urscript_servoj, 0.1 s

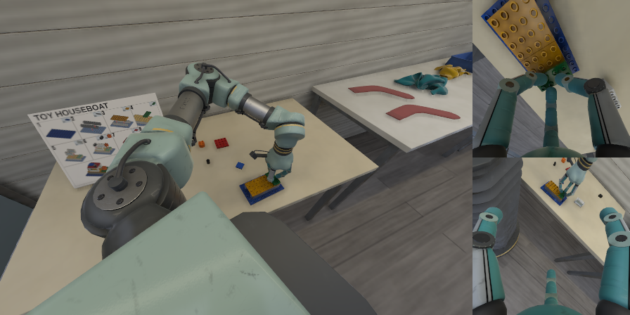R joints 47 58 -22 118 -89 100 -157, 386 -189 274, -4 83 -56, 100 3 -2, 142, tips 0 -82 147, 71 41 147, -71 41 147. L joints 93 48 -108 120 -124 91 120, 423 226 62, 1 2 -100, 26 96 2, 15, tips 0 15 146, 13 -8 145, -14 -8 145. Torso joints 282. Base. Camera 77 57 575, 44 49 -75, 75 -67 0
servoj([0.8261, 1.0182, -0.3790, 2.0611, -1.5574, 1.7415, -2.7335]) # right
rq_move(0) # right
set_thumb([0.000, -0.082, 0.147]) # right
set_index([0.071, 0.041, 0.147]) # right
set_middle([-0.071, 0.041, 0.147]) # right
servoj([1.6275, 0.8363, -1.8836, 2.0881, -2.1607, 1.5853, 2.0983]) # left
rq_move(228) # left
set_thumb([0.000, 0.015, 0.146]) # left
set_index([0.013, -0.008, 0.145]) # left
set_middle([-0.014, -0.008, 0.145]) # left
set_torso([0.282])
set_base([0.000, 0.000, 0.0000])

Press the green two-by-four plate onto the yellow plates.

servoj([1.6200, 0.8345, -1.8846, 2.0870, -2.1659, 1.5801, 2.1033]) # left
rq_move(234) # left
set_thumb([0.000, 0.013, 0.145]) # left
set_index([0.011, -0.006, 0.144]) # left
set_middle([-0.011, -0.006, 0.144]) # left
set_base([0.000, 0.000, 0.0001])
